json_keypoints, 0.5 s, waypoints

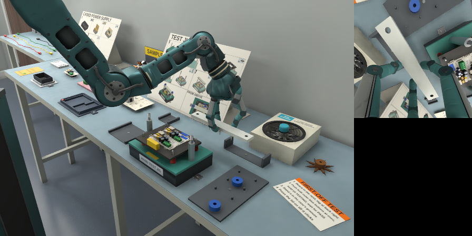R 527 177 119, 1 1 -100, -97 26 0, 46, tips 0 -33 154, 24 14 154, -29 17 153. Base. Camera 427 -644 567, -4 88 -46, 100 4 -1
{"arm": {"points": [526.4, 176.2, 238.9, 559.1, 168.3, 119.0, 495.2, 185.5, 118.7], "thumb": [0.0, -33.3, 153.7], "index": [23.5, 13.6, 154.3], "middle": [-29.1, 16.8, 153.5]}, "base": [0.0, 0.0, 0.000]}

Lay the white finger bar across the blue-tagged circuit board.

{"arm": {"points": [415.1, 163.4, 273.6, 439.7, 157.1, 153.6, 390.3, 170.4, 153.7], "thumb": [0.0, -28.8, 152.7], "index": [9.8, 5.8, 148.4], "middle": [-23.5, 14.0, 152.1]}}
